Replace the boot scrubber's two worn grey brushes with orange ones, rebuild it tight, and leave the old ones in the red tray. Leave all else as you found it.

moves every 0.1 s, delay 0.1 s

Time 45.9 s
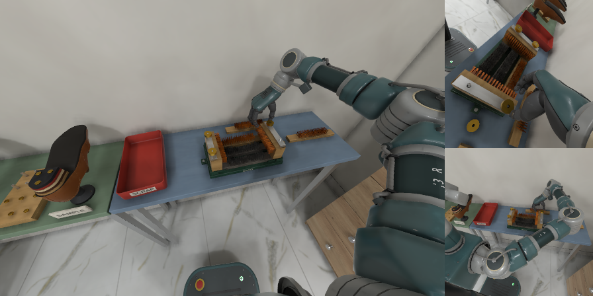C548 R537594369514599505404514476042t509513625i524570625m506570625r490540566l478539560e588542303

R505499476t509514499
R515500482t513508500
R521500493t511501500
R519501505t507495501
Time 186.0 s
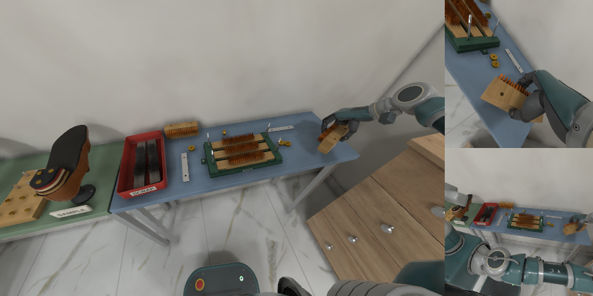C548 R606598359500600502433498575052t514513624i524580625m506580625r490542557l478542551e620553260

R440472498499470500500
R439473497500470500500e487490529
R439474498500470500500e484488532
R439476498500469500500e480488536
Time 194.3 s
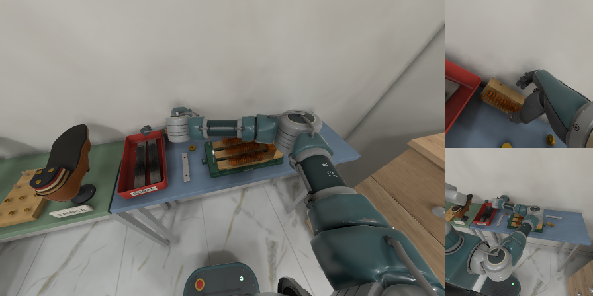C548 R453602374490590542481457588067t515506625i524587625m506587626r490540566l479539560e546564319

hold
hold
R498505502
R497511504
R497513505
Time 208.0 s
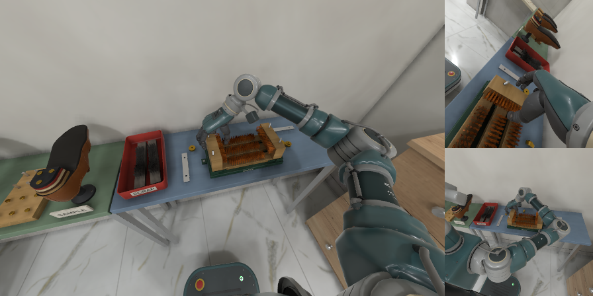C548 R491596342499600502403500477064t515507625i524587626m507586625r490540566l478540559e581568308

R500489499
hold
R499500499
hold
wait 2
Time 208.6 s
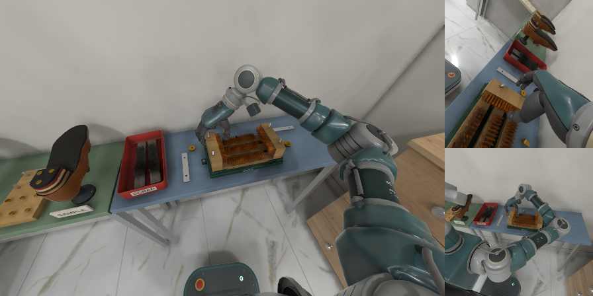C548 R491591342499600502403500477064t515507625i524587626m507586625r490540566l479539560e581566308

Rt500498500i498503500m499495499
Rt500493500i496509500m498481490
Rt500486499i493515499m499462470
Rt500484498i493515498m500466456
Rm502481462
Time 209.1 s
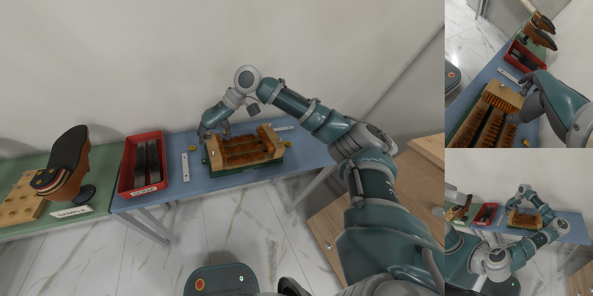C548 R491591342499600502403500477065t515497624i519600625m505554604r490540566l479539560e580566308

Rm501495480
Rm500499493
Rt501499500
Rm500500499
hold
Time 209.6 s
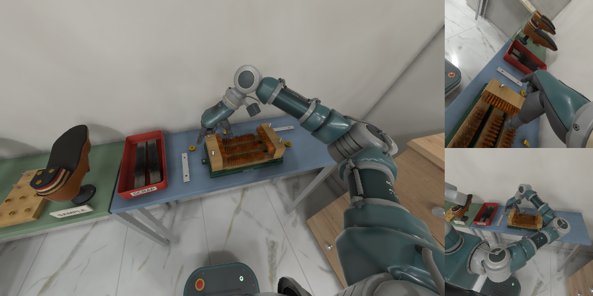C548 R491591342499600502403500477072t515488623i515606624m506544574r490540566l479539560e580566308

R497498498t500508502i500498501
R485493495t500513502i500492502
R470489491t500515500i500489502e480491512
R454492488499499499500t500511496i500488500
R445500485t500509491i500489494
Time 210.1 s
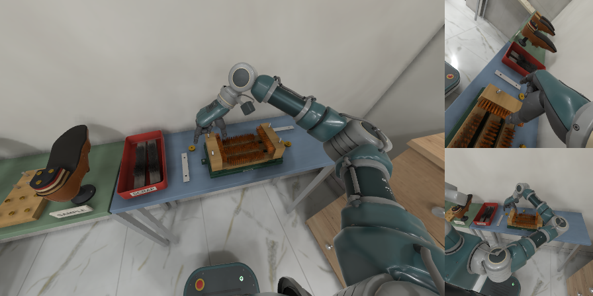C548 R485589341499600502403500477055t515500625i515598626m506544574r490540566l479539560e576564311

R447518485t501511483i500490489
R457534487t500509486i500489483
R472549491t500511491i501490488e483523501
R483553494500500501500t500504497i501491493e492526497
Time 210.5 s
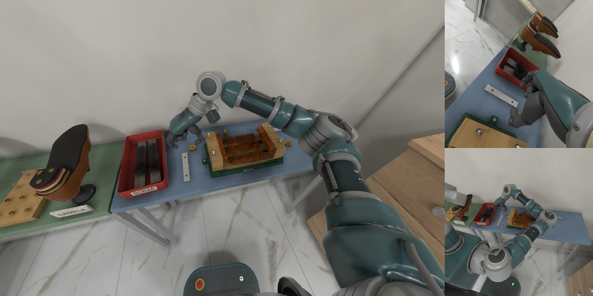C548 R465595335500600501403501476033t517515609i515581614m506544574r490540566l479539560e562566316

R492546496t501504499i501497499e497523496
R496532497t500501500
R498515498t500502499i500497499m500500499r500500499l500500499
R499505499t499500500i500498500m501500500r499500500
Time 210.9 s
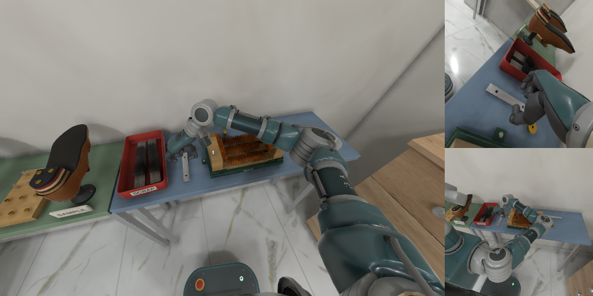C548 R461613334500600501403500476024t517520606i517574608m506544574r490540566l479539560e560575315

Rt500501500i500498500m500500499
Rt501505499i501494498m500500498r500500498l500501498
R500501499t501501500i500501500m500500501r500500501l500500501
R501508499i500502500m500500501r500500501l500500501
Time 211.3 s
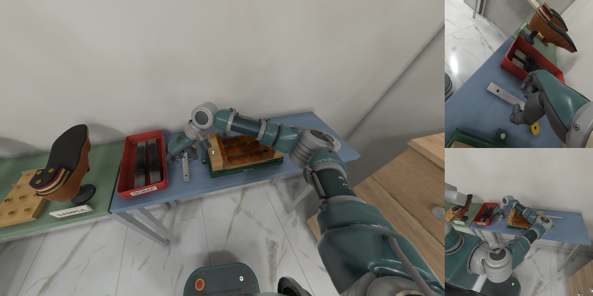C548 R461615334500600501403500476020t516522606i517570607m506544573r490540565l479539559e560576315

R501516499500499500500
R501521499
R500520499
R499512499
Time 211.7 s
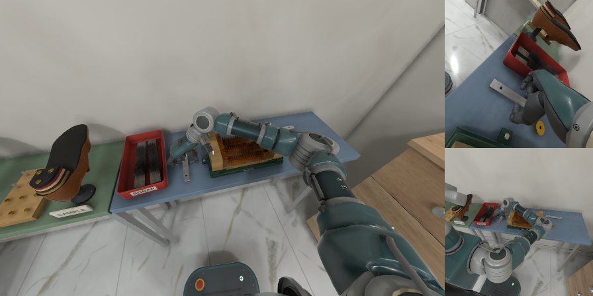C548 R461621334499600501403500476021t517522606i517572607m506544574r490540566l478539560e560579314

R499504499
hold
Ri500500501
Rt500503500i500498501
Rt501508500i501492501
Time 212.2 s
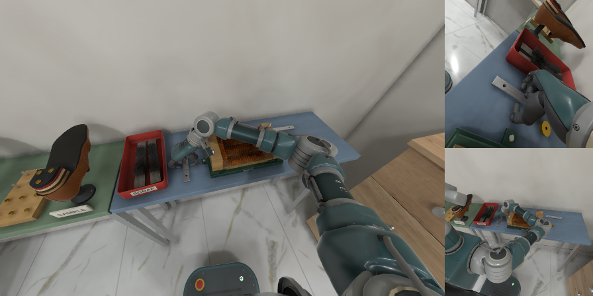C548 R461624334499600501403500476021t517522606i517572607m506544574r490540566l478539560e560580313

Rt500511500i501488500
Rt500509500i501489500
Rt500506500i500498500
Rt500495499i500498499
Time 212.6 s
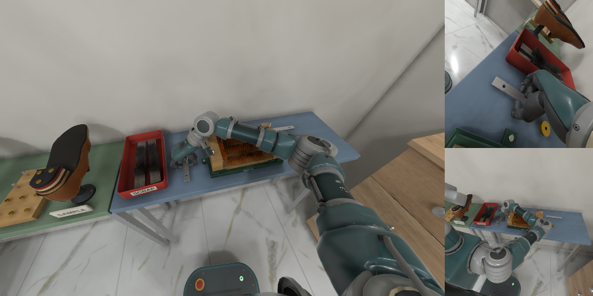C548 R461623334499600501403500476008t517530607i518563609m506544574r490540566l478539560e560580313

Rt500497498i501496497m500500498r500501498l501500498
Rt500500497i501494496m500500497r500500497
Ri501496498m500500497r500500497l501501497
R499500499t501506498i501495499m500500497r500500497
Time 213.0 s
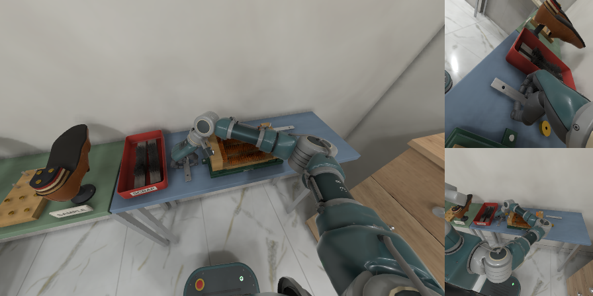C548 R461624334500600501403500476010t517528605i518561607m506544572r490540564l479539558e560580313

Rm500500497r500500497l501500498
Ri501493498m500500497r500500497l500500498
Rt500504498m500500497r500500497l500500498
R499501499499501500500
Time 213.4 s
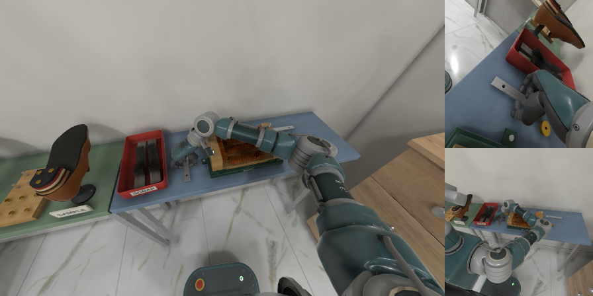C548 R461624334499600501403500476008t518530606i518562608m506544568r490540560l479540555e560580313

Rm500500497r500501497l500501498
hold
R500500499
R500496499m500501498r500501498l500501498
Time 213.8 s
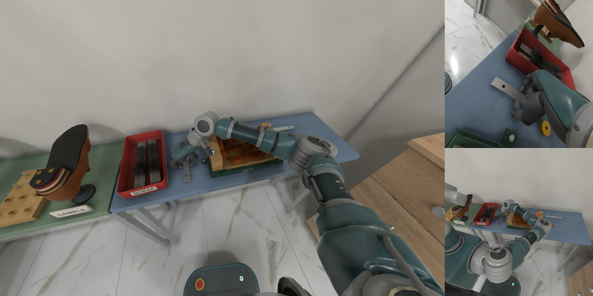C548 R461624334499600500403499476008t518530606i518563608m506544565r490541558l478541553e560580313

R500489499
R501475500
R504464501r500502499e503480505
R512454504
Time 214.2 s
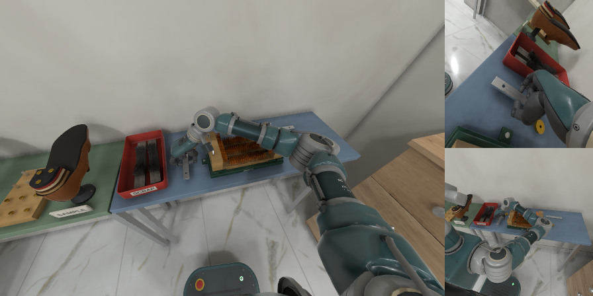C548 R462617334499600500403499476009t518530606i518563608m506545563r490542556l478542551e560578314

R521450507
R530452509
R537459511
R542469513500500499500
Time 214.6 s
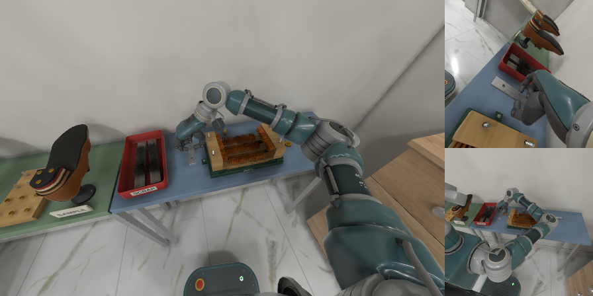C548 R472598338499600500403499476009t518530606i518563608m506545563r490543555l478542551e566569314

R541480513e525488491
R530496509
R516508504
R505509501
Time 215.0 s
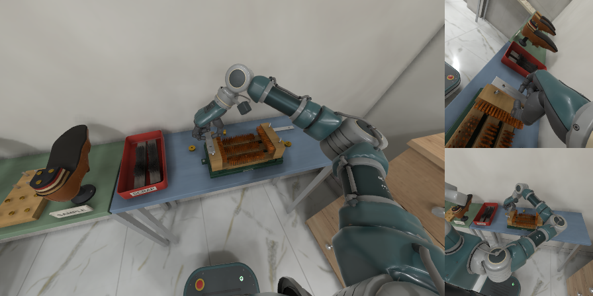C548 R486592342499600500403499476009t518530606i518563608m506545563r490543555l478542551e576564311

hold
hold
hold
R498500498500499499500
R497500497499498499500
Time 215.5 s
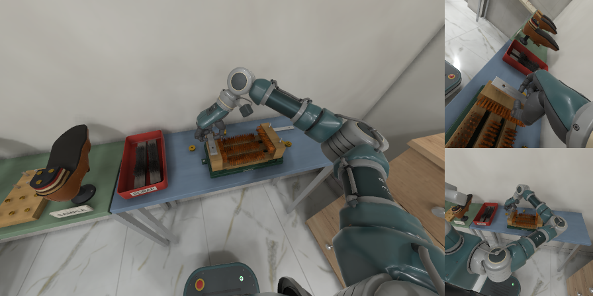C548 R487594343500600500403500476009t518530606i518563608m506545563r490543555l478542551e577566310

R497502497499498499500
R499503498
R500505499
R500504499
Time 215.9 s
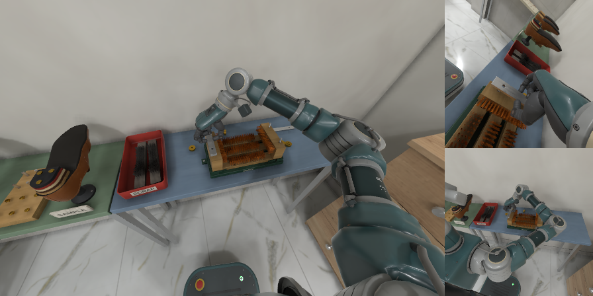C548 R487595342501600499403501474009t518530606i518563608m506545563r490543555l478542551e576566311

R499505499
R499504499
R499503499
hold
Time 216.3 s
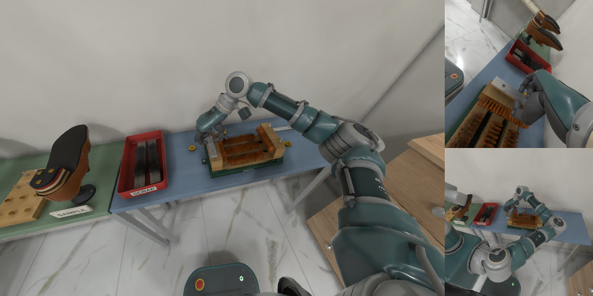C548 R487597342501600499403501474009t518530606i518563608m506545563r490543555l478542551e576567311

hold
hold
R499503499
R499508499
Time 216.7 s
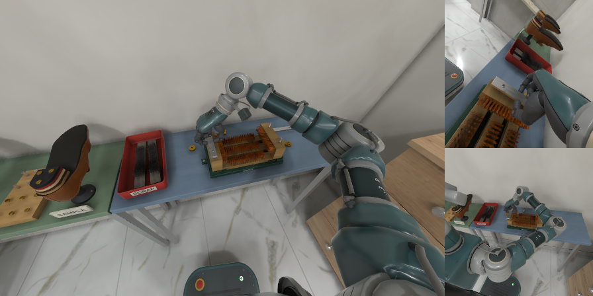C548 R487597342501600499403501474009t518530606i518563608m506545563r490543555l478542551e576567311

R499509499
R499506499
R499502499
hold
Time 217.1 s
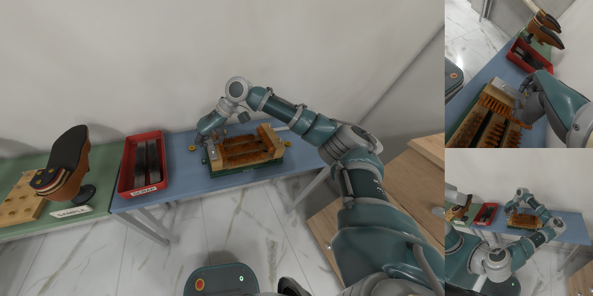C548 R487600342501600499403500474009t518530606i518563608m506545563r490543555l478542551e576569310

R499502499
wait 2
R499501499t500501499i501496498
Rt500500501i500499500
Rt500499500i500501500
Rt500498500i500502500
Rt500497500i500503500
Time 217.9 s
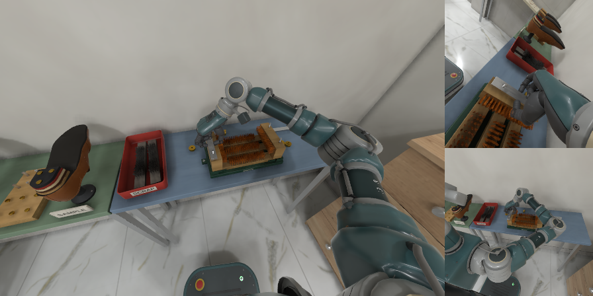C548 R487600342501600499403501474010t518529607i518563608m506545563r490543555l478542551e576569310

Rt499497500i499503500
Rt499494501i499505500m500499504r500498504l500499503
Rm500499507r500499503
Rt499495500m500498507r500498506l501498506
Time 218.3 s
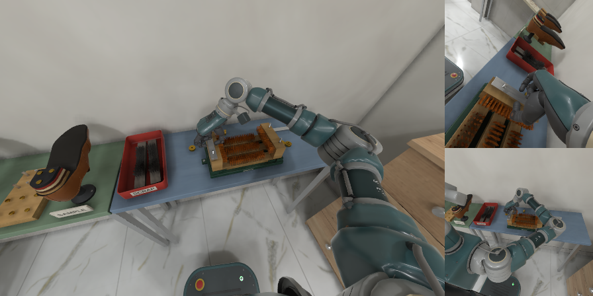C548 R487600342501600499403501474017t517524607i517568608m506544565r490542557l478541552e576569310

Rm500500506l501499503
Ri500500499m500500504l500500503
Rt499499500m500501503r500500502l500500502
R499499499r500500502
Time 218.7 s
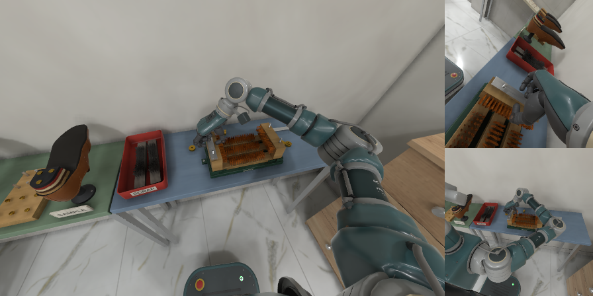C548 R487601342501600499403501474020t517521606i517569608m506543573r490541562l478540557e576569310

Rt500501500
R499494499r500500502l501500501
R499487499t501503500
R499480499r500500502
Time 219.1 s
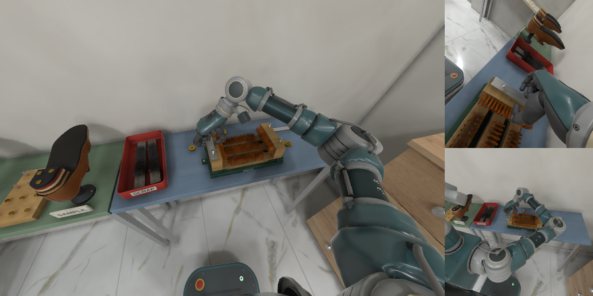C548 R487599342501600499403501474020t516522606i517569607m506544574r490541565l479540559e576569310

R499478499l500499501
R501479501500503500500t500501500
R503481506500508500500
R508488516501518500500e512490495
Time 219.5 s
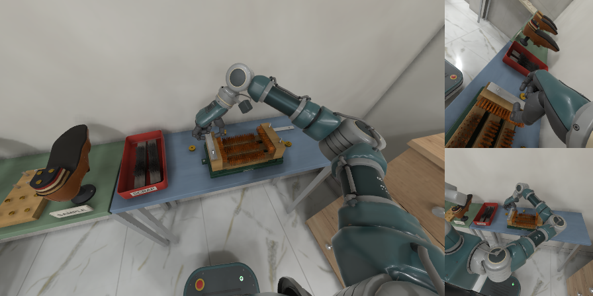C548 R487591343501600499403501477017t517524606i517569607m506544574r490541566l479539560e576565311

R514497529501532500500
R519508538501544500500
R521517543501550500500
R522524545501552500500
